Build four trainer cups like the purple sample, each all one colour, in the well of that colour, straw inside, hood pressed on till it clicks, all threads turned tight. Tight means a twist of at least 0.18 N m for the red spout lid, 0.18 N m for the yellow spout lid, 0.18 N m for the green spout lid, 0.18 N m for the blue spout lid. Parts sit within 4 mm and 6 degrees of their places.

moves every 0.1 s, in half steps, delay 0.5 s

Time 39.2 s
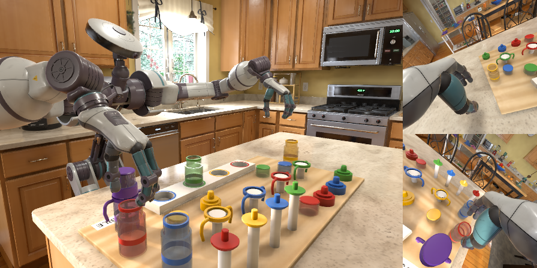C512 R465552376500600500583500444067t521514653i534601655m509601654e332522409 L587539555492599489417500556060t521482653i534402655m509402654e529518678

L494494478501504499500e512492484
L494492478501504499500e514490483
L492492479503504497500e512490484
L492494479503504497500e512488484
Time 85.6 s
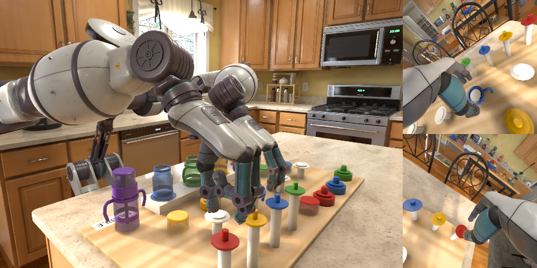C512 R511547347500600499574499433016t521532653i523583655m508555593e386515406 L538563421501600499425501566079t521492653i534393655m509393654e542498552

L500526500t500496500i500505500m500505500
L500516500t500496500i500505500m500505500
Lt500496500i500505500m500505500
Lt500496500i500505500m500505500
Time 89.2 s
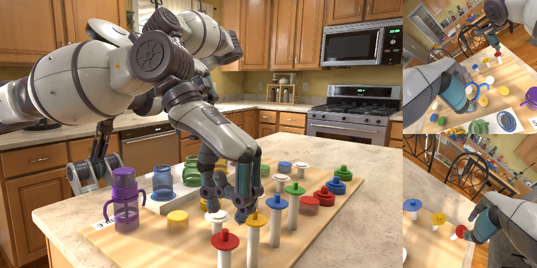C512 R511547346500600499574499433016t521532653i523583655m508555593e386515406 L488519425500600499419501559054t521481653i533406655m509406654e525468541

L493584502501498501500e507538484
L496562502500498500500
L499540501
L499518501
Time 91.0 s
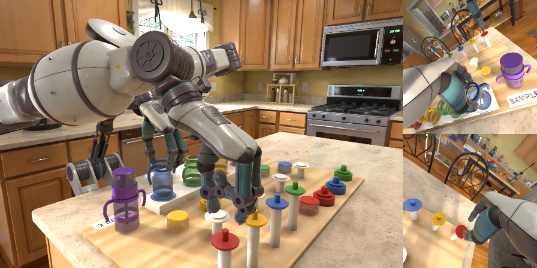C512 R511547346500600499574499433016t521532653i523583655m508555593e386515406 L474554429500600501417500555054t521481653i534406655m509406654e524481532

L500510500
L500510500
L500510500
L500510500
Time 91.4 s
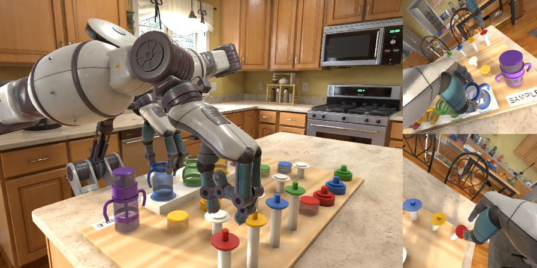C512 R511547346500600499574499433016t521532653i523583655m508555593e386515406 L474557429500600501417500555054t520481653i534407655m509406654e524483531

L500512500
L500512500e500500500
L500510500t502482498i499508499m499508499
L500508500
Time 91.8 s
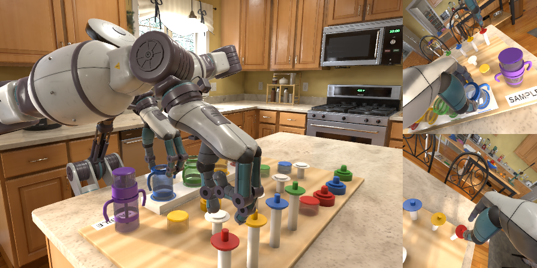C512 R511547346500600499574499433016t521532653i523583655m508555593e386515406 L474559429500600501417500555054t520481653i534407655m509406654e525484531

L500508500
hold
hold
hold
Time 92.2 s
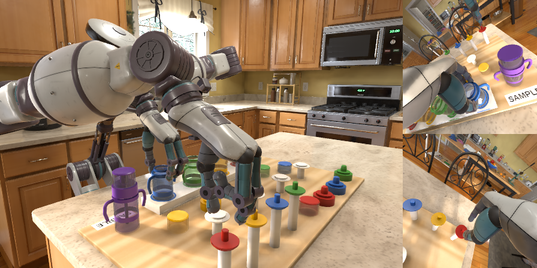C512 R511547346500600499574499433016t521532653i523583655m508555593e386515406 L474561428500600501417500555054t521481653i534407655m509406654e525484530

L500500500t501491499i499504499m500504499
L500502500t499500500i500501500m500501500
Lt500501500i500499500m500499500
hold
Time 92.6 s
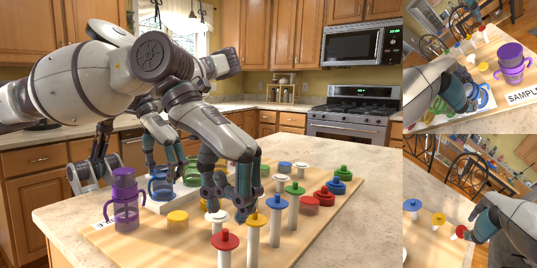C512 R511547346500600499574499433016t521532653i523583655m508555593e386515406 L474562428500600501417500555054t521480653i534406655m509406655e525485530

Lt501500500i500499500m500499500
Lt500501500i500499500m500499500
Lt500504500i500494500m500494500
Lt500508500i500492500m500492500
Lt500506500i500493500m500493500
Lt500502500
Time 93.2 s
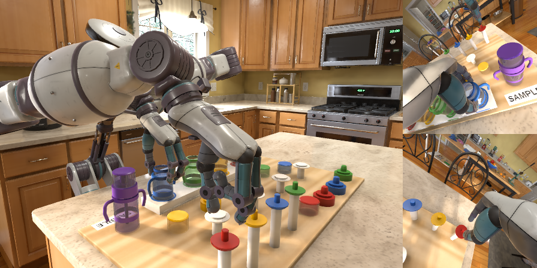C512 R511547346500600499574499433016t521532653i523583655m508555593e386515406 L474562428500600501417500555058t521483654i534404655m509404655e525485530

R500502500t500503500i500499500
R500514500t500506500i500496500
R499526501t500506500
R499534501t500505500i500496500
R500534500499500501500t500505500i500496500 L500500500
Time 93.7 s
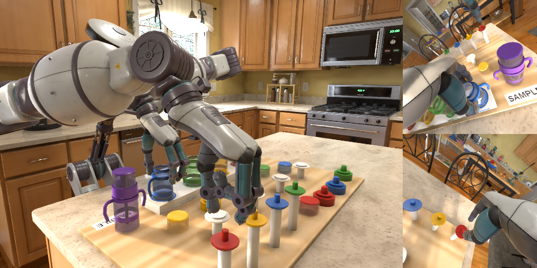C512 R511547346500600499574499433016t521532653i523583655m508555593e386515406 L474562428500600501417500555073t521489654i534396655m509396655e525485530

R500530500t500505500i500496500
R500520500t500505500i501496500
R500508500t500505500i501496500
Rt500500499i501496500
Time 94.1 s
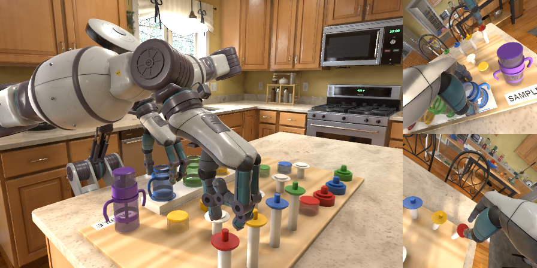C512 R511551347500600499574499433008t521539653i523579655m508555593e386517406 L474562428500600501417500555073t521489654i534396655m509396655e525485530

Rt500499499i500496500
Rt500504499i500499499
Rt500509498i500497498m500500498
Rt501512497i501494497m500499496
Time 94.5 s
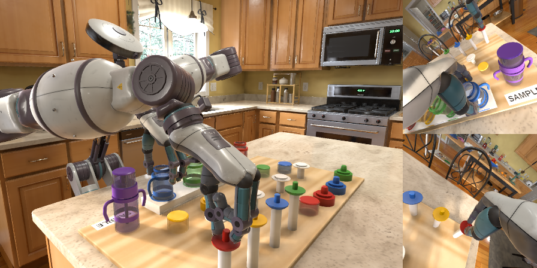C512 R511556347500600499574499433000t521544654i524574655m508555593e385519406 L474562428500600501417500555073t521489654i534396655m509396655e525485530

Ri501492498
Rm500500496
Rt502511497i502490497m500500496 L500496500t500502500i500498500m500498500
R501490499t502514496i502488496m500500496 L500480500t500504500i500496500m500496500
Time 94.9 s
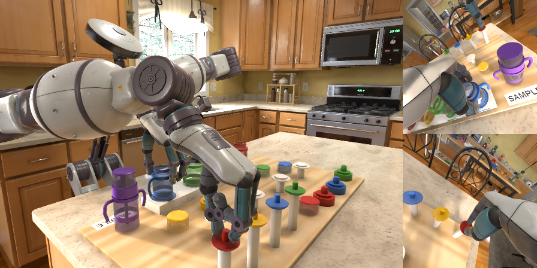C512 R511556347500600499574499433000t521544653i524573654m508555592e385519406 L474562428500600501417500555073t521489654i534396655m509396655e525485530

R500478500m500500496 L504460501
R500458500m500500496e504476501 L530444509e512470531
R500444500m500500496e507468501 L558442520e528468554
R501430501 L586454529e541480570
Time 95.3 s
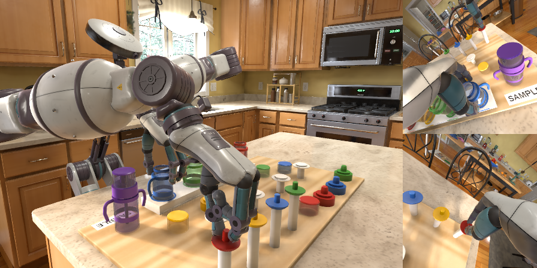C512 R511556347500600499574499433000t521545653i524572654m509554587e385519406 L474562429500600501417500555073t521489654i534396655m509396655e525485530

R503422503i502488496m500501497 L600478534e547496575
R504418501 L607492533500502500500e549504579
R503422506 L607500533500504500500e547514578
R505434530 L607502533500504500500e543516577
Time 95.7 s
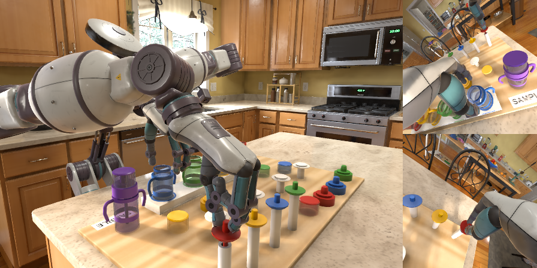C512 R511548346500600499574499433000t521546653i524572654m509554582e386515406 L480552430500600500417500555080t521492654i534392655m509392655e527480536

R509450561 L606506534500504500500e540520577
R515466586 L604508536499504499500e536520576
R518478597 L606510537499504499500e532518574
R520486604501500501500 L606512534e529520571
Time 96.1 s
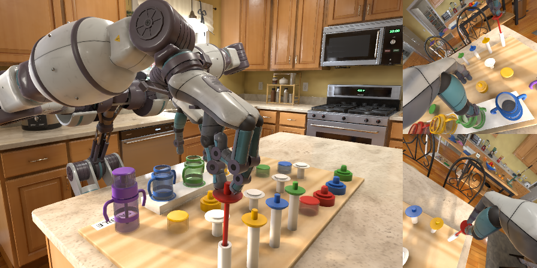C512 R511532347500600499574499433000t521546653i525572654m509555579e389508407 L502549437500600500418500557080t521492654i534392655m509392655e537480552

R518490606 L606514534499502501500e524522567
R518494606 L604516533499504501500e521524565
R520498604 L606514534e518524559
R521496606 L604514533499502499500e516522556
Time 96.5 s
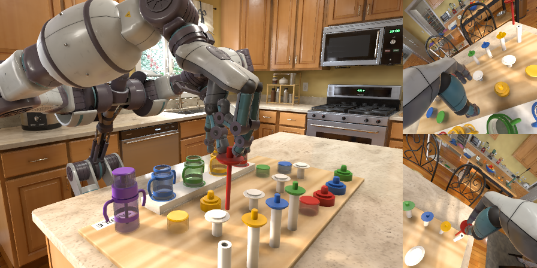C512 R514523363500600498574499433000t521546653i525572654m509555579e387504407 L525550445501600500420500559080t521492654i534392655m509392655e545484568

R520498607 L606516534499502499500e513520551
R518500606 L606518534500502500500e511524544
R520498604 L606514534500502500500e510522542
R518502606 L603518534499502499500e508522538
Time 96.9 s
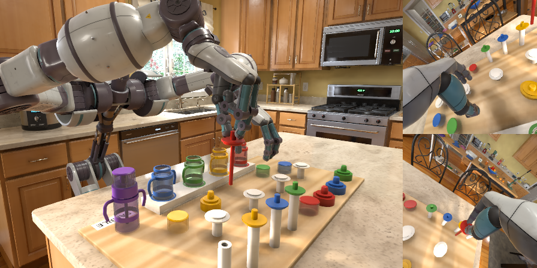C512 R518522386500600498574499433000t521546653i525572654m509555579e388503408 L547553452500600500421500561080t521492654i534392655m509392655e550489582

R520498604 L604516533499502499500e507522537
R518500606 L604518536499502499500e506522525
R520500604 L606514534499504499500e505518524
R518502606 L606516534e505522518
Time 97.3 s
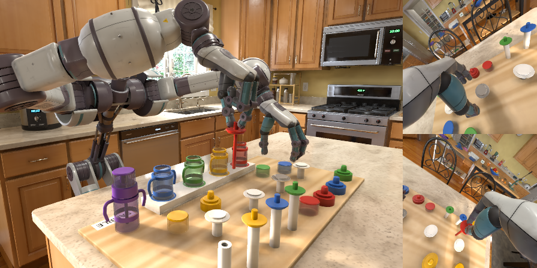C512 R522522408500600498574499433000t521546653i525572654m509555579e392501409 L570556459500600501422499563080t521492654i534392655m509392655e552494592

R520502604 L606516534499502499500e505524513
R520504604 L604520533e504524507
R520500604 L603514531499502499500e503518500
R518502606 L596514530e501520499
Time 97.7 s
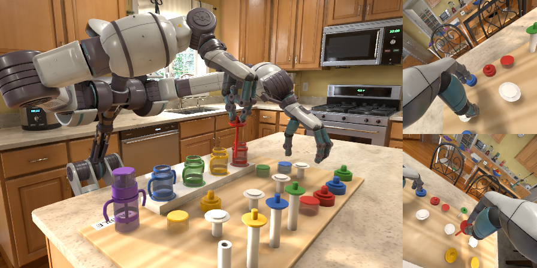C512 R526522431500600499574499433000t521546653i525572654m509555579e400499411 L592560467500600500424500565080t521492654i534392655m509392655e554498598

R518504606 L584514528499502499500e503520491
R518504606 L561512520
R520502604 L538502512
R517510604 L516504507
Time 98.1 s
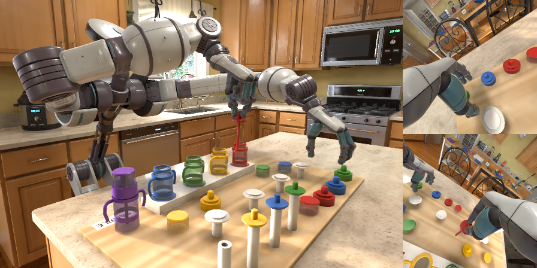C512 R530522453500600499574499433000t521546653i525572654m509555579e412496416 L615563474500600500425500566080t521492654i534392655m509392655e554503599

R518508603e565492545
R517512596e556490542
R515514583e548488540
R510516556e529484528
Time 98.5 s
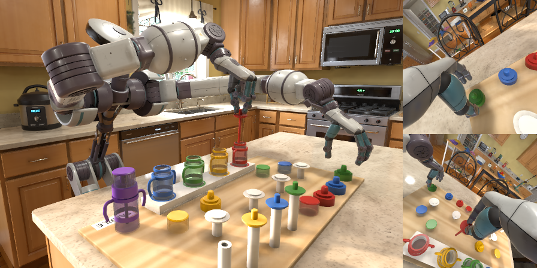C512 R534523476500600499574499433000t521546653i525572654m509555579e425494424 L629565478500600500425500567080t521492654i534392655m509392655e555506597

R505514532e510470518
R502508513e499474507
hold
hold
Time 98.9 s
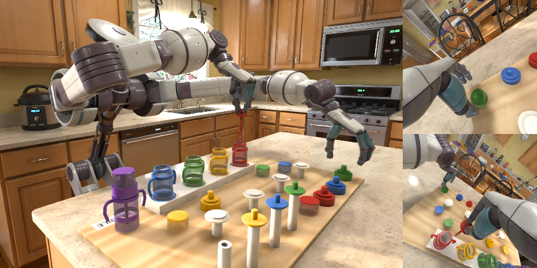C512 R538526496500600499574499433000t521546653i525572654m509555579e437492433 L629566479500600500425500566080t521492654i534392655m509392655e555507597

hold
hold
hold
R499510501
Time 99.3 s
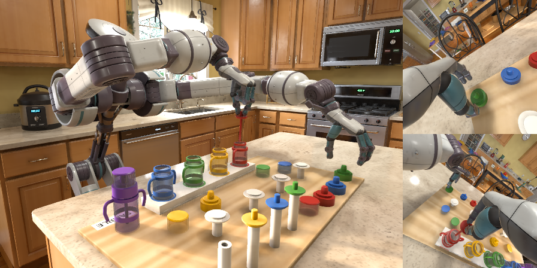C512 R538528500500600499574499433000t521546653i525572654m509555579e439487435 L629565479500600500425501566080t521492654i534392655m509392655e555507597

R496526502498500496500
R496548502497500494500t503514496m500501500
R496566502496500496500e501526493
R497576503
R499574501
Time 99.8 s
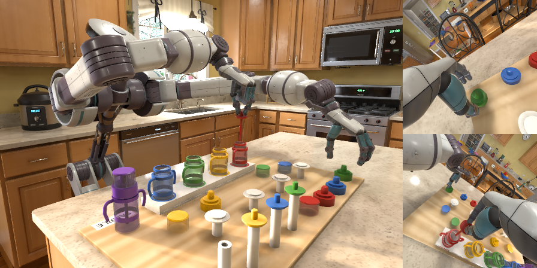C512 R539528500500600499574499433000t521546653i525572654m509555579e439488435 L629565479500600500425501566080t521492654i534392655m509392655e555507597

R500562500
R500546500
R500530500e500512497
R499520501
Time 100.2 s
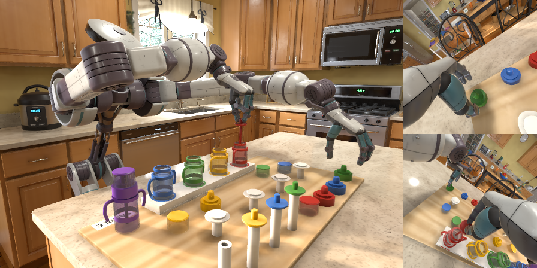C512 R538539501503600497574496433000t521546653i525572654m509556579e439494433 L629565479500600500425501566080t521492654i534392655m509392655e555507597

R500510500
R500508500
hold
hold
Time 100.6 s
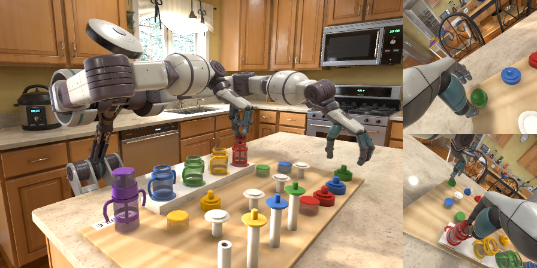C512 R538551501503600497574496433000t521546653i525572654m509556579e440500433 L629565479500600500425501566080t521492654i534392655m509392655e555507597

Rt502510497i501491497
R500500500t501503499i501497499
Rt500499500i500501500
hold
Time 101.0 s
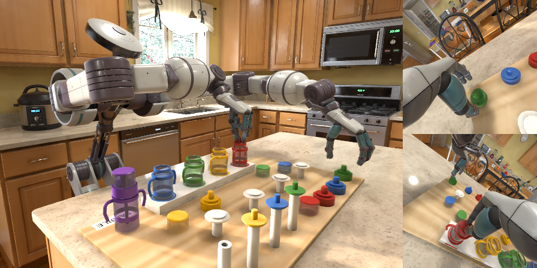C512 R538553501503600497574496433000t521546653i525572654m509556579e440500433 L629565479500600500425501566080t521492654i534392655m509392655e555506597

Rt500499500
Ri500501500
R500496500
R500480500t500495500i499504500m500500501
R501462496t500490500i498508500m500501504
R506452467t500490500i498509500m500498508
R511452433i499505500m500496507e464478477
R515466406i500501500m500499507e455488469
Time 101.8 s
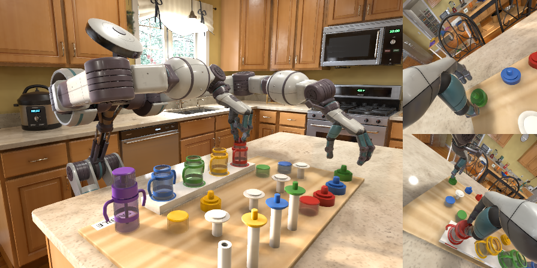C512 R538553501503600497574496433002t521544653i524575655m509556579e440500433 L629565479500600500425501566080t521492654i534392655m509392655e555506597

R519484393m500500506e452500466
R520494389503500500500m500501504e452508466
R520504389m500501503e455512469
R521502391
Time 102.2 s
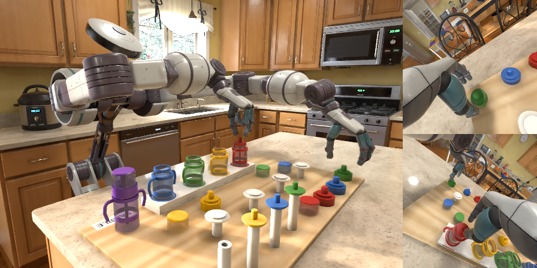C512 R539545497503600497574496433015t521534653i523583655m509555585e436496430 L629565479500600499425501566080t521492654i534392655m509392655e555507597

R520504392500500500500m500500501 L500498500
R519506391
R520508389500500500500e473516482
R521510391e477508486
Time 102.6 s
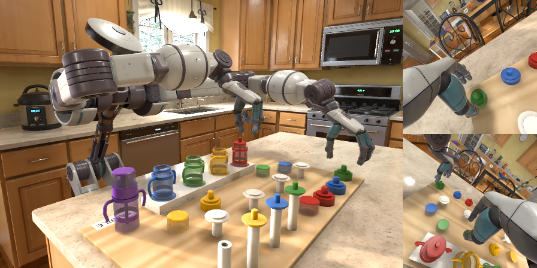C512 R542542474502600498574497433016t521533653i523583655m509554592e427497424 L629566478500600500425501566080t521492654i534392655m509392655e555507597

R521510391
R520508392501500499500
R519508391
R520508389e497508497
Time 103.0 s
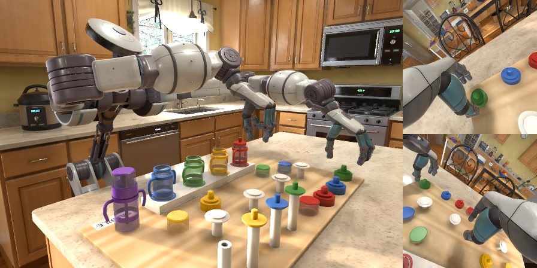C512 R547543451501600498574498433016t521533653i523583655m509554593e420501419 L629565479500600499425501566080t521492654i534392655m509392655e555506597

R521510391
R520508400500500500500
R518510412
R514506436
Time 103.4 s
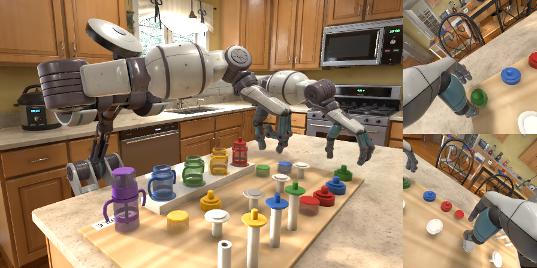C512 R551545427501600500574499433016t521533653i523583655m509554593e418504418 L629565479500600499425501566080t521492654i534392655m509392655e555507597

R509504459
R504500482
hold
hold
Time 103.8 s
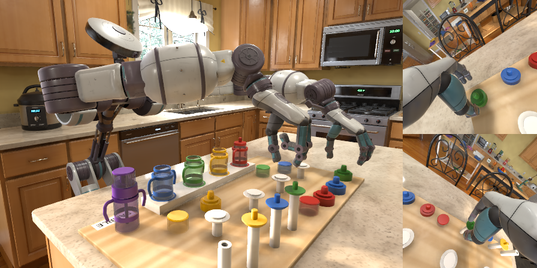C512 R555546405500600500574501433016t521533653i523583655m509554593e420506419 L629566479500600500425501566080t521492654i534392655m509392655e555506597

hold
hold
R500514500t500503500i500497500
R500526500499502499500t500505500i500496500e500506497
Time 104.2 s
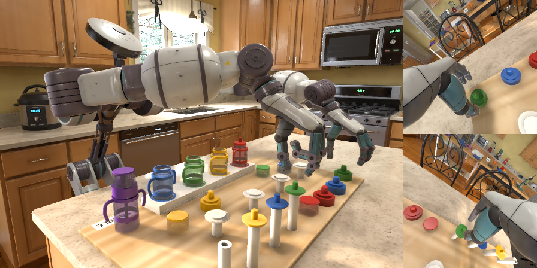C512 R556547397500600500574500433016t521533653i523583655m509554593e421507419 L629565478500600500425501566080t521492654i534392655m509392655e555506597

R500536500t500505500i500495500e496512496
R500534500t500505500i500495500e496514496
R500528500t500504500i500495500e501512499
R500516500t500504500i501495500
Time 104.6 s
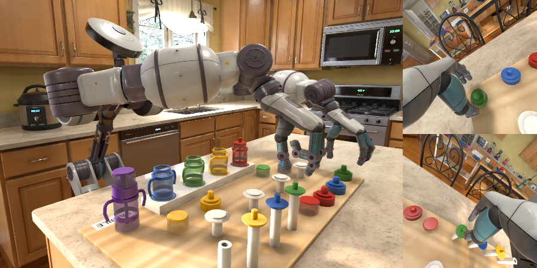C512 R556547397500600500574499433016t521533653i523583655m509554593e421508419 L629565479500600500425501566080t521492654i534392655m509392655e555506597

R500508500t500504500i501495500
R499506501t500505500i501495500
Rt500505500i500495500
Rt500502499i500498499
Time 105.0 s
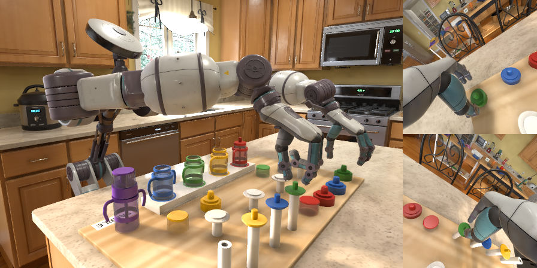C512 R556554397501600499574499433008t521538653i523578655m509554593e420510418 L629566479500600500425501566080t521492654i534392655m509392655e555507597

Rt501505498i501494498m500500498
Rt501509497i501491497m500499496
hold
Rt501510497i502490497m500500496
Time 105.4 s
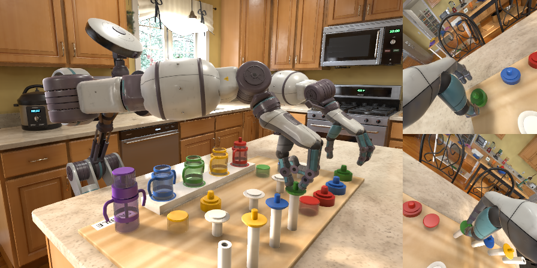C512 R556556397501600499574499433000t521543654i524572655m509554593e420511418 L629565479500600500425501566080t521492654i534392655m509392655e555506597

R500498500t501512496i502489496m500500496
R500490500t501514496i502487495m500500496
R500478500i502486495m500500496
R500460500t502514496m500500496
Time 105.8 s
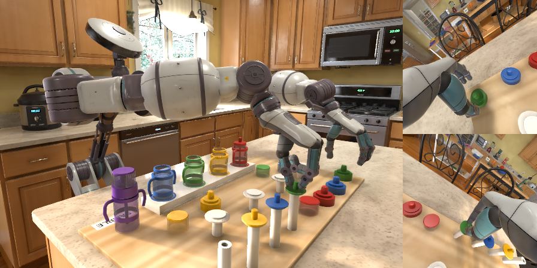C512 R556556397501600499574499433000t521544653i524571655m509554590e420511418 L629565479500600500425501566080t521492654i534392655m509392655e555506597

R500444500m500500496
R500430500e507462507
R500422500m500501497e510456510
R500416500e510456510
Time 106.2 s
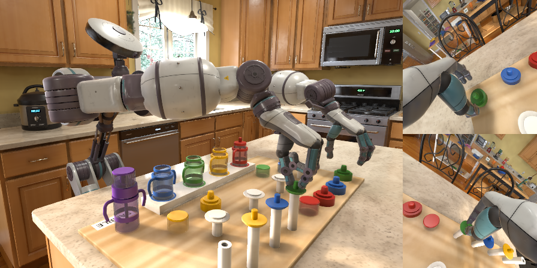C512 R556555397501600499574499433000t521544653i524571655m509554585e420510418 L629565478500600500425501566080t521492654i534392655m509392655e555506597

R497420503
R479436519
R463438536
R442460552
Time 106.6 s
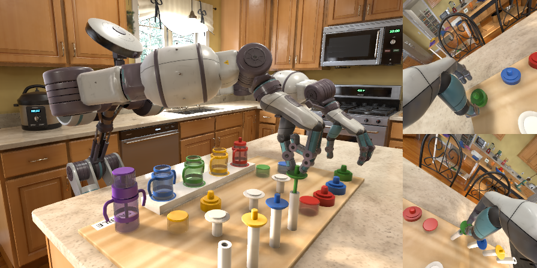C512 R556542397501600499574499432000t521544653i524571655m509554581e421503420 L629566479500600500425501566080t521492654i534392655m509392655e555506597

R428476561500500503500e439484475
R424488566e433484475
R424494568e436486478
R424500568
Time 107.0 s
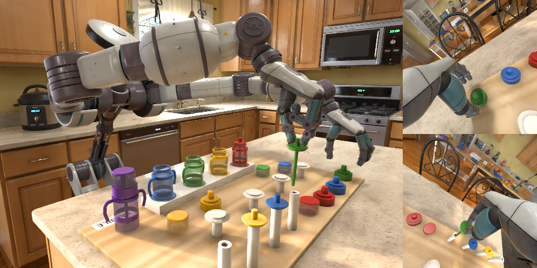C512 R554526400501600499574498432000t521544653i524571655m509555579e419496419 L629565478500600499425501566080t521492654i534392655m509392655e555507597

R424500568
R423500570e446496484
R423504570e449494487
R423504570e453498488
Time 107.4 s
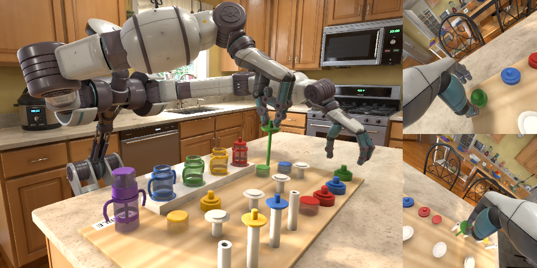C512 R539521413501600498574498432000t521544653i524571655m509555579e405493414 L629565478500600499425501566080t521492654i534392655m509392655e555506597

R424506568e459498491
R425508570e460496492
R425512570e460498492
R429516563e463502492
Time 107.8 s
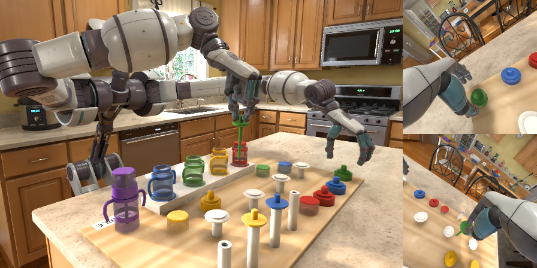C512 R523521427501600498574498432000t521544653i524571655m509555579e393492411 L629565478500600500425501566080t521492654i534392655m509392655e555507597

R440520554e470502494
R460520536
R478520520
R492516509
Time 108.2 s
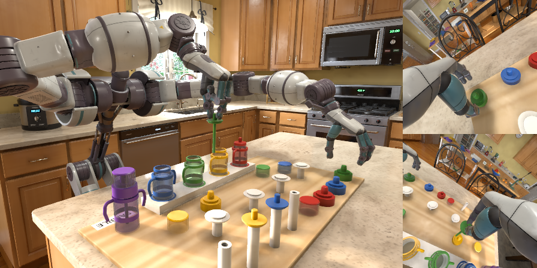C512 R507522442501600498574498432000t521544653i524571655m509555579e384492409 L629565479500600500425501566080t521492654i534392655m509392655e555507597

hold
hold
hold
R499510501501500499500
